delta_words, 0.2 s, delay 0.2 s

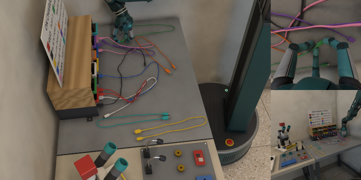R -119 1042 1167, -6 100 1, -75 -5 66, 25, tips 0 -15 152, 28 16 155, -13 8 152. Base. Camera 1058, -5 78 62, 100 6 0

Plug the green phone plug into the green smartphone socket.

R down 3 away 1 tipaway 0 open 1t500499501i498500500m500500500 B500500500
